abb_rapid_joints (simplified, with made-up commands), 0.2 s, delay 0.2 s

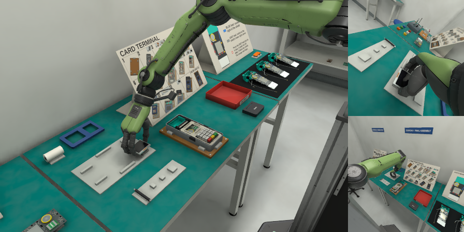R joints -53 91 72 22 86, 354 -597 855, 0 0 -100, 99 12 0, 51, tips 15 13 124, 24 80 125, 7 80 125, -10 42 56. Torso joints 734. Base. Camera 804 -78 1443, -63 -52 -57, -64 77 0
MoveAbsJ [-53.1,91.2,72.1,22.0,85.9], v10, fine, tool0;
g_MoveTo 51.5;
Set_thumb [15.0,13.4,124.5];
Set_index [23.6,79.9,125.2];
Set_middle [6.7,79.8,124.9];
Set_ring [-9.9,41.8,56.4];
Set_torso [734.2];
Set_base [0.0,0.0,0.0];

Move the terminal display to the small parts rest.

MoveAbsJ [-53.1,91.3,71.9,22.5,86.1], v150, fine, tool0;
g_MoveTo 36.8;
Set_thumb [15.9,26.2,122.6];
Set_index [23.7,74.3,125.4];
Set_middle [6.6,73.8,123.6];
Set_ring [-9.8,41.3,56.7];
Set_torso [780.2];
